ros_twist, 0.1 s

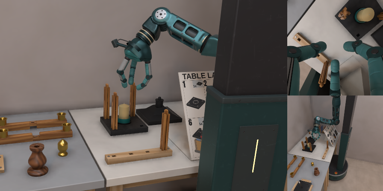R 226 265 977, 9 14 -99, 39 -91 -9, 38, tips 0 -27 152, 23 13 152, -24 14 152. Base. Camera -1012 539 1350, 92 -24 -31, -23 -97 5

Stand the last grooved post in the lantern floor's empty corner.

twist: {linear: {x: -0.185, y: -0.146, z: 0.021}, angular: {x: 0.03, y: -0.03, z: 0.01}}
gripper: {position: 0.038}
thumb: {thumb_x: 0.000, thumb_y: 0.000, thumb_z: 0.000}
index: {index_x: 0.000, index_y: 0.000, index_z: 0.000}
middle: {middle_x: 0.000, middle_y: 0.000, middle_z: 0.000}
cmd_vel: {linear: {x: 0.000, y: 0.000}, angular: {z: 0.00}}
